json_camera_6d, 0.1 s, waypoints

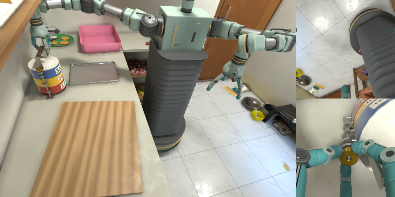R -601 -285 965, -11 72 69, -35 62 -70, 22, tips 0 -14 143, 18 8 145, -20 12 146. L 384 -55 834, -10 72 69, -98 5 -20, 142, tips 0 82 147, 71 -41 147, -71 -41 147. Base. Camera 732, 10 -72 -69
{"right": {"position": [-0.601, -0.285, 0.965], "rotation": [0.930, 0.317, -0.185, -0.351, 0.620, -0.702], "gripper": 0.022, "thumb": [0.000, -0.014, 0.143], "index": [0.018, 0.008, 0.145], "middle": [-0.020, 0.012, 0.146]}, "left": {"position": [0.384, -0.055, 0.834], "rotation": [0.182, 0.696, -0.694, -0.978, 0.054, -0.202], "gripper": 0.142, "thumb": [0.000, 0.082, 0.147], "index": [0.071, -0.041, 0.147], "middle": [-0.071, -0.041, 0.147]}, "base": [0.000, 0.000, 0.000]}

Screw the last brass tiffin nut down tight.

{"right": {"position": [-0.602, -0.288, 0.967], "rotation": [0.991, 0.136, 0.012, -0.085, 0.683, -0.726], "gripper": 0.023, "thumb": [0.000, -0.016, 0.143], "index": [0.019, 0.008, 0.145], "middle": [-0.021, 0.013, 0.146]}, "left": {"position": [0.384, -0.055, 0.834], "rotation": [0.182, 0.695, -0.695, -0.978, 0.053, -0.203], "gripper": 0.142, "thumb": [0.000, 0.082, 0.147], "index": [0.071, -0.041, 0.147], "middle": [-0.071, -0.041, 0.147]}, "base": [0.000, 0.000, 0.000]}
